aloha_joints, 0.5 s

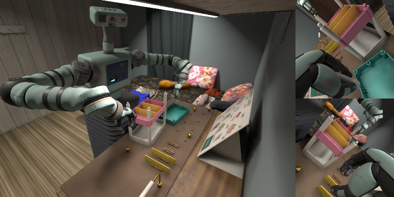R joints 64 87 -52 96 161 -89 -46, 448 -307 1034, 0 9 -100, -3 100 9, 30, tips 13 18 104, 18 61 105, 4 61 105. L joints 57 70 -46 113 125 -74 -16, 436 179 967, 1 1 -100, -10 100 1, 10, tips 13 -27 104, 17 -48 105, 3 -51 105. Torso joints 249. Base. Camera 776 -617 1374, -53 73 -44, 82 58 -2
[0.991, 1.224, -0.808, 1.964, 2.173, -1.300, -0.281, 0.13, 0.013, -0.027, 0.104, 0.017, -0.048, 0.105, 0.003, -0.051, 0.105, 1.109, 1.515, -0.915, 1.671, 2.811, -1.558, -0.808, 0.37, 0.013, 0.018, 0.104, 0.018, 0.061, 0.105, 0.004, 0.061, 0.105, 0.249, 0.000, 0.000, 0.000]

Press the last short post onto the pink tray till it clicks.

[1.159, 1.124, -0.855, 2.188, 2.239, -1.374, -0.129, 0.00, 0.014, -0.038, 0.100, 0.017, -0.041, 0.102, 0.004, -0.046, 0.103, 1.109, 1.515, -0.915, 1.671, 2.811, -1.558, -0.809, 0.38, 0.013, 0.018, 0.104, 0.018, 0.061, 0.105, 0.004, 0.061, 0.105, 0.249, 0.000, 0.000, 0.000]
